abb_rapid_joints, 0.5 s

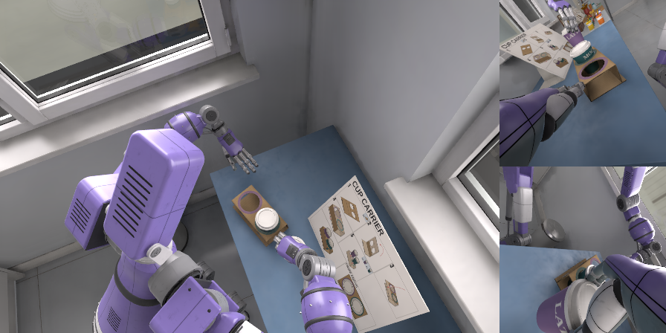R joints 125 84 -120 129 107 -41 -78, 359 -210 148, 31 5 -95, -19 98 0, 74, tips 16 4 125, 21 94 126, 4 93 126, -13 92 121. L joints 66 41 -38 74 -87 83 99, 503 218 59, 0 -7 -100, 6 100 -7, 29, tips 55 -104 74, 27 -143 97, 4 -153 102, -18 -145 97. Torso joints 416. Base. Camera 164 -386 1276, 26 39 -88, 68 -72 -12
T_ROB_R: MoveAbsJ [124.8,84.1,-119.6,129.4,106.8,-40.7,-77.5], vmax, fine, tool0;
T_ROB_R: g_MoveTo 74.1;
T_ROB_R: Set_thumb [15.7,4.4,125.3];
T_ROB_R: Set_index [20.7,93.7,126.4];
T_ROB_R: Set_middle [3.9,93.3,125.5];
T_ROB_R: Set_ring [-13.0,91.5,121.4];
T_ROB_L: MoveAbsJ [66.1,41.5,-37.5,73.9,-87.3,83.0,99.2], vmax, fine, tool0;
T_ROB_L: g_MoveTo 29.4;
T_ROB_L: Set_thumb [55.0,-103.9,74.3];
T_ROB_L: Set_index [26.9,-143.4,96.9];
T_ROB_L: Set_middle [4.3,-153.3,102.1];
T_ROB_L: Set_ring [-17.6,-144.8,97.1];
Set_torso [415.5];
Set_base [0.0,0.0,0.0];

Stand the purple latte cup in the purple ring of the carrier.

T_ROB_R: MoveAbsJ [130.9,67.5,-106.9,127.9,119.0,-51.9,-73.7], vmax, fine, tool0;
T_ROB_R: g_MoveTo 59.2;
T_ROB_R: Set_thumb [13.6,19.4,125.3];
T_ROB_R: Set_index [20.2,86.2,127.3];
T_ROB_R: Set_middle [4.1,85.7,125.1];
T_ROB_R: Set_ring [-12.9,90.8,121.4];
T_ROB_L: g_MoveTo 29.3;
T_ROB_L: Set_thumb [55.1,-103.9,74.4];
T_ROB_L: Set_index [26.9,-143.6,97.7];
T_ROB_L: Set_middle [4.3,-153.4,101.9];
T_ROB_L: Set_ring [-17.8,-145.0,96.8];
Set_base [0.1,0.0,0.0];
